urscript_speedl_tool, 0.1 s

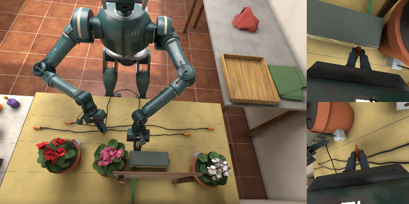R -164 915 285, 42 76 -50, -87 49 2, 13. L 24 913 191, 0 87 -50, -100 1 1, 13. Base. Camera 966, 11 88 46, 99 -12 0

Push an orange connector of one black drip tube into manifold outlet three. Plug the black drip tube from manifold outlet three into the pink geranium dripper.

speedl(in_tool([0.000, 0.000, 0.000, 0.00, 0.00, 0.00]), a=5) # right
rq_move(254) # right
speedl(in_tool([0.000, 0.000, 0.000, 0.00, 0.00, 0.00]), a=5) # left
rq_move(187) # left
set_base([0.000, 0.000, 0.00])
